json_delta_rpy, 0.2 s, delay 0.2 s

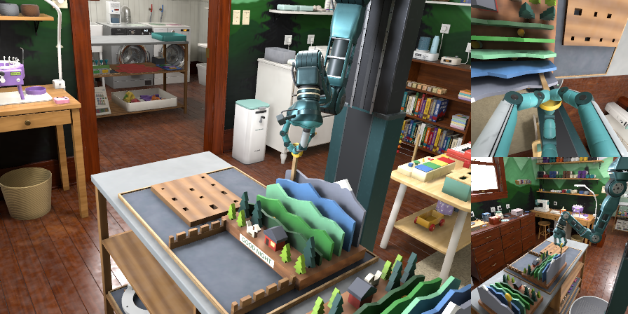R 371 124 233, -6 -23 -97, -46 -86 23, 3, tips 0 -6 148, 6 4 148, -14 8 152. Base. Camera 1149 875 645, -56 -74 -39, -81 58 6

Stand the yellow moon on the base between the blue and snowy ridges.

{"arm": {"position": {"x": 0.0, "y": 0.6, "z": -2.5}, "grip": 0.11}}
